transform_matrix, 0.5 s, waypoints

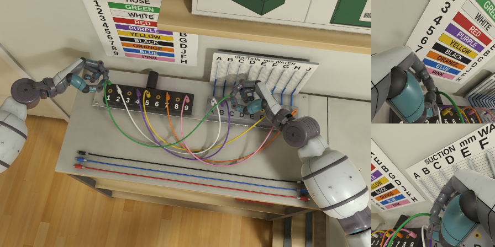R 941 -77 137, -1 90 -43, 100 1 0, 0, tips 24 49 135, 28 66 136, 8 56 78. L 931 339 146, 1 -91 -41, -100 -2 1, 0, tips 22 -49 134, 28 -66 137, 9 -56 79. Base. Camera 478 -9 1094, 34 6 -94, 16 -99 -1
right matrix: -0.007 1.000 -0.013 0.941 0.427 0.015 0.904 -0.077 0.904 0.001 -0.427 0.137; gripper: 0.000; thumb: 0.024 0.049 0.135; index: 0.028 0.066 0.136; middle: 0.008 0.056 0.078
left matrix: 0.017 -1.000 0.011 0.931 -0.407 -0.017 -0.913 0.339 0.913 0.011 -0.407 0.146; gripper: 0.000; thumb: 0.022 -0.049 0.134; index: 0.028 -0.066 0.137; middle: 0.009 -0.056 0.079
base: 0.000 0.000 0.000

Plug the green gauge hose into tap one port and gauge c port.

right matrix: -0.010 1.000 -0.008 0.943 0.594 0.012 0.804 -0.070 0.804 0.004 -0.594 0.098; thumb: 0.026 0.062 0.127; index: 0.030 0.055 0.129; middle: 0.009 0.056 0.078
left matrix: 0.017 -1.000 0.011 0.931 -0.407 -0.017 -0.913 0.340 0.913 0.011 -0.407 0.146; thumb: 0.026 -0.061 0.128; index: 0.030 -0.054 0.129; middle: 0.009 -0.056 0.078
